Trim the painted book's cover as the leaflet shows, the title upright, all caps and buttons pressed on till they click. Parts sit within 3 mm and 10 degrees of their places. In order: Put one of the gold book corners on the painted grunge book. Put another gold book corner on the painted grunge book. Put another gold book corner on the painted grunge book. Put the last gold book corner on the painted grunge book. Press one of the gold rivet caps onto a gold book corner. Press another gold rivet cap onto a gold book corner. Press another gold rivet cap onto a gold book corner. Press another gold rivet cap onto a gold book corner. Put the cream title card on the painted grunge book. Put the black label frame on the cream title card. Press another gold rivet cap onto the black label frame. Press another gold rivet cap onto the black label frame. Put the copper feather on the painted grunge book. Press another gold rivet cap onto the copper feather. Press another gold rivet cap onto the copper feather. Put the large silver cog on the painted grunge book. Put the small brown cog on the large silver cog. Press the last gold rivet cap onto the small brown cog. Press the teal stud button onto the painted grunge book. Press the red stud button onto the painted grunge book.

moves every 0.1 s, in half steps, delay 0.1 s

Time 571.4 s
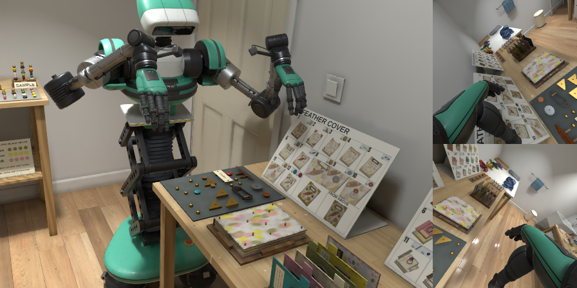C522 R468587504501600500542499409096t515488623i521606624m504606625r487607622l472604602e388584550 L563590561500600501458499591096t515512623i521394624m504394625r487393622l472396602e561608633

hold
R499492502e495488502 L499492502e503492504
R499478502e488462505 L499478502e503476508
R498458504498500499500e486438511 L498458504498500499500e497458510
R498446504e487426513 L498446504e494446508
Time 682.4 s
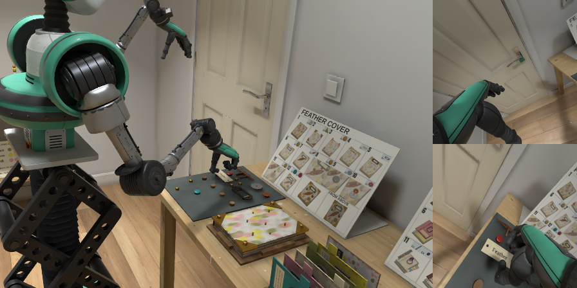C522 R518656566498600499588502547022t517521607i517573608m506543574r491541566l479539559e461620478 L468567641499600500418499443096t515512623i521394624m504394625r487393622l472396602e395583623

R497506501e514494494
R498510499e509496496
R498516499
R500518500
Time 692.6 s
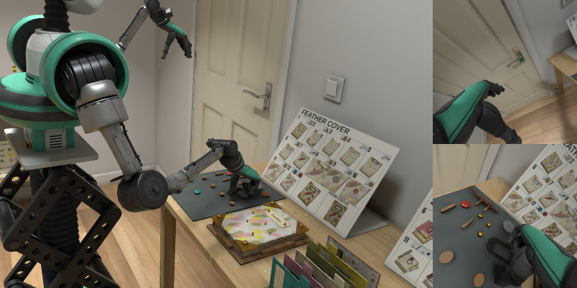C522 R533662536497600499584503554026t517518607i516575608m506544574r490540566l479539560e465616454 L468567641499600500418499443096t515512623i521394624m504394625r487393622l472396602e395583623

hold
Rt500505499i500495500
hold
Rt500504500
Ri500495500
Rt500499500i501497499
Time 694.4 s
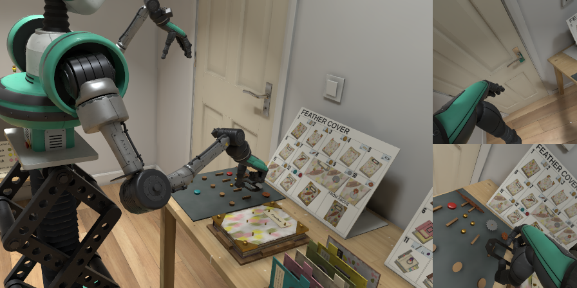C522 R539649525498600499585503552020t517522607i517570608m507544565r491540558l479540553e467612446 L468567641499600500418499443096t515512623i521394624m504394625r487393622l472396602e395583623

R555498387500506500500
R551498394m500501499r500501499l500501499
R546498404498504499500
R535502426498504499500
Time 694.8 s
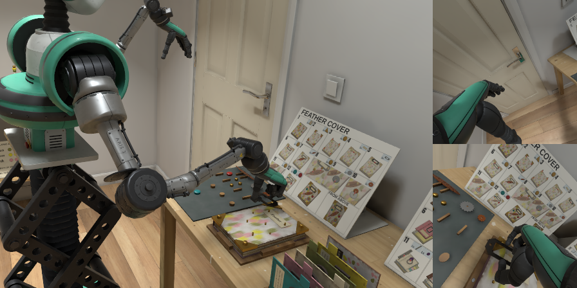C522 R549648502497600499587503549020t517522607i517570608m507544563r490541557l478541551e467606434 L468567641499600500418499443096t515512623i521394624m504394625r487393622l472396602e395583623

R525506450r500502499
R513510473500502500500
R505514489
R499512497
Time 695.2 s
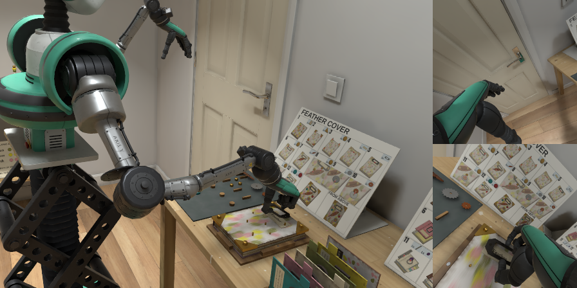C522 R555650490497600499588503547020t517522607i517570608m506545563r490543556l478542551e466604430 L468567641499600500418499443096t515512623i521394624m504394625r487393622l472396602e395583623

hold
R500502500
hold
hold
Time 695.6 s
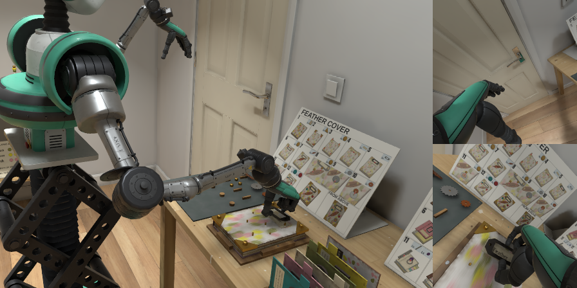C522 R555652490497600499588503547020t517522607i517570608m506545563r490543556l478542551e466604431 L468567641499600500418499443096t515512623i521394624m504394625r487393622l472396602e395583623

hold
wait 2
R502498501507500504500
R503500499513502506500
R503504499513502506500
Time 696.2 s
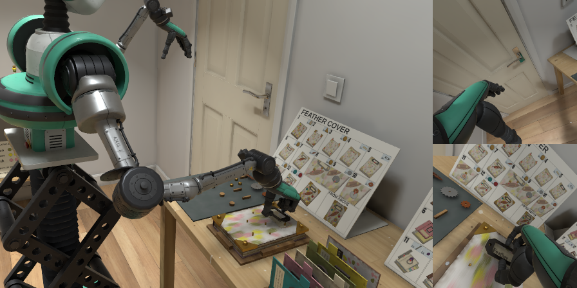C522 R555652490495600502588503547020t517522607i517570608m506545563r490543556l478542551e466604431 L468567641499600500418499443096t515512623i521394624m504394625r487393622l472396602e395583623

R500508500508500506500
R500510500
R500512500
R500510500
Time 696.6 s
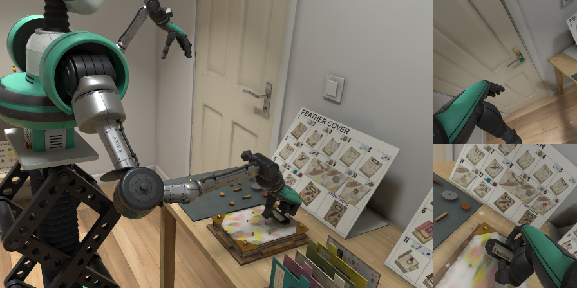C522 R555654491492599507588504547020t517522607i517570608m506545563r490543556l478542551e466605431 L468567641499600500418499443096t515512623i521394624m504394625r487393622l472396602e395583623

R500506500
hold
hold
hold
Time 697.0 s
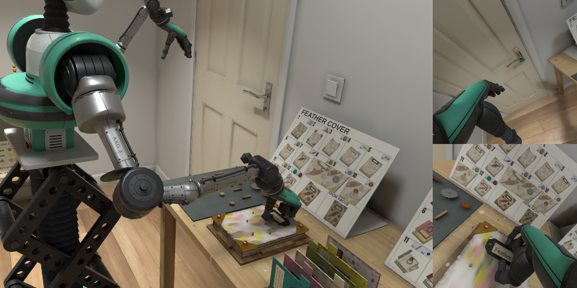C522 R555655491492599507588504547020t517522607i517570608m506545563r490543556l478542551e466605432 L468567641499600500418499443096t515512623i521394624m504394625r487393622l472396602e395583623

Rt501508497i501492497
Rt499500500i500499500
Rt500499500i500501500
Rt500498500i500502500
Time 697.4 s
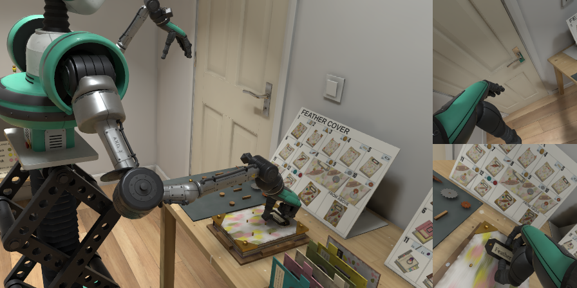C522 R555655491492599507588504547020t517522607i517570609m506545563r490543556l478542551e466605432 L468567641499600500418499443096t515512623i521394624m504394625r487393622l472396602e395583623

Rt500497500i500503500
Rt499497500i499505500m500499504r500498504l500499503
Ri499504499m500499506
Rt500500499i499502499m500500506r500498507l501498506
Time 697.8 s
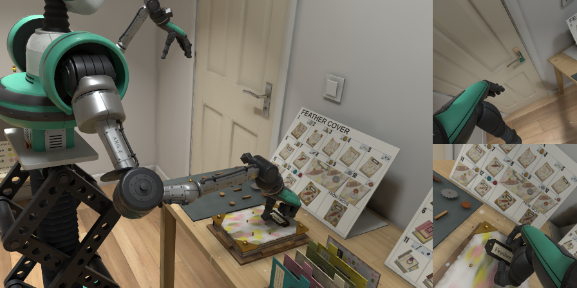C522 R555655491492599507588504547025t516519607i517574609m507544565r490542557l478541552e466605432 L468567641499600500418499443096t515512623i521394624m504394625r487393622l472396602e395583623

Rm500500506l500499503
Rm500500505l500500503
R500494500m500499504r500500502l500500502
R500482500r500500502
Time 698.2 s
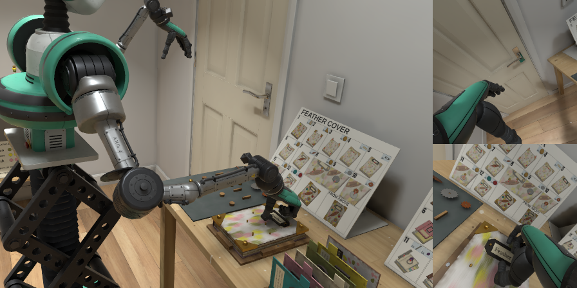C522 R555654491492599507588504547025t517519606i516575608m506544573r490541563l478540557e466605432 L468567641499600500418499443096t515512623i521394624m504394625r487393622l472396602e395583623

R497472505m500500501r500500502
R492470516500498500500r500500502l500500501
R481478538499494497500m500500501
R469488561499488497500
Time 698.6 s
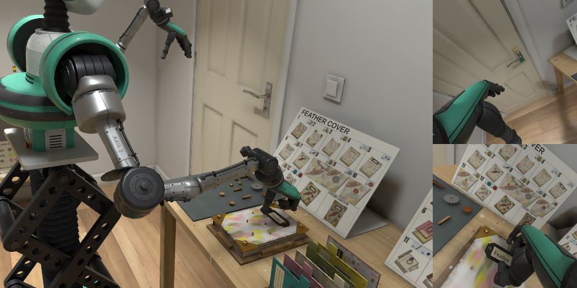C522 R554649494493600506587503549025t517519606i516575608m506544574r490541566l478540558e466604431 L468567641499600500418499443096t515512623i521394624m504394625r487393622l472396602e395583623

R457498586499484497500l501499501
R449500602497480496500
R443500613497478496500
R442500614496478498500
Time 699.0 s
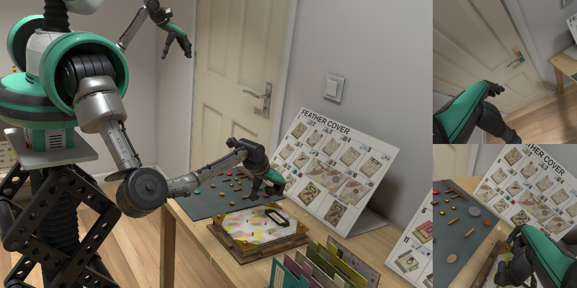C522 R544649514495600504580502560025t517519606i516575608m506543574r490541566l479539559e468608438 L468567641499600500418499443096t515512623i521394624m504394625r487393622l472396602e395583623

R442500616496480498500
R442500614497480496500
R444504611499480497500
R449514602499480497500
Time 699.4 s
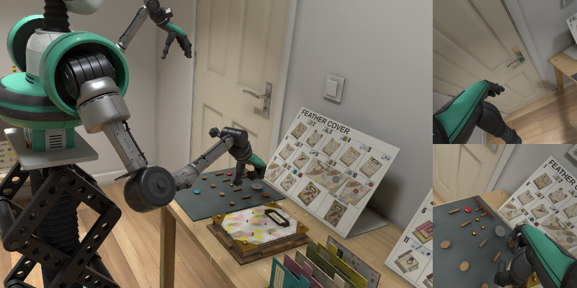C522 R534649535496600501572502570025t517519606i516575608m506543574r490541566l479539559e470611447 L468567641499600500418499443096t515512623i521394624m504394625r487393622l472396602e395583623

R458526584499484497500
R469538561498488499500
R482540536498492499500
R493532514
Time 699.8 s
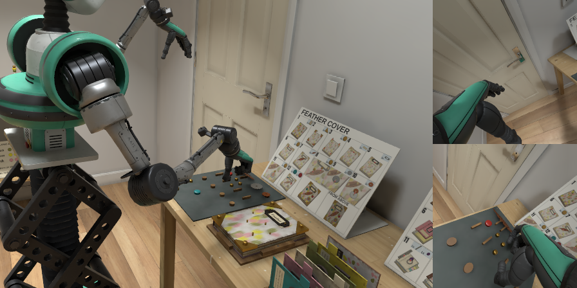C522 R526656552497600498563503577025t517519606i516575608m506543574r490541566l479539559e470614460 L468567641499600500418499443096t515512623i521394624m504394625r487393622l472396602e395583623

R499518502
hold
R500500500
hold
hold
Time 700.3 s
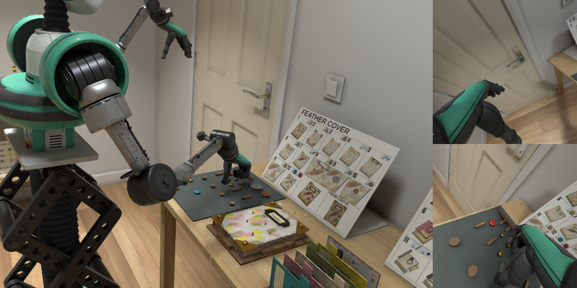C522 R526658552498600499563502578025t517519606i516575608m506543574r490541566l479539559e469615460 L468567641499600500418499443096t515512623i521394624m504394625r487393622l472396602e395583623

hold
R498502499t500505500i501494500
R498506499t501510500i501490500
R498512499t500503499i501497499m500500499
R500516500t500498500i500499500m499500500
R500518500t499500500i500497500
